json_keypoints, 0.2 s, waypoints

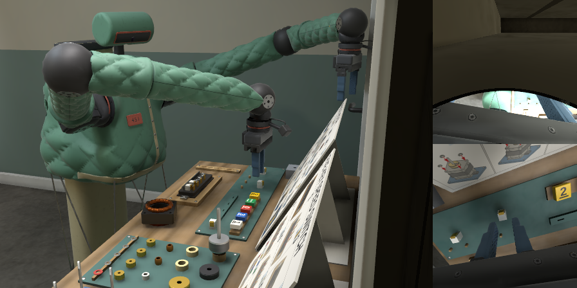R 720 -149 53, 0 0 -100, 13 -99 0, 25. L 881 125 246, 0 0 -100, 0 -100 0, 110. Camera 1260 -1221 491, -51 81 -29, 85 53 -1
{"right": {"points": [720.3, -148.9, 172.6, 716.9, -126.4, 52.6, 722.9, -171.3, 52.5]}, "left": {"points": [881.3, 125.0, 365.9, 881.2, 60.3, 245.7, 881.1, 190.3, 246.1]}}

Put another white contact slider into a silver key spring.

{"right": {"points": [725.4, -144.7, 163.3, 722.7, -121.8, 43.4, 728.7, -166.7, 43.2]}, "left": {"points": [881.5, 125.3, 365.8, 881.5, 60.7, 245.6, 881.3, 190.7, 246.0]}}
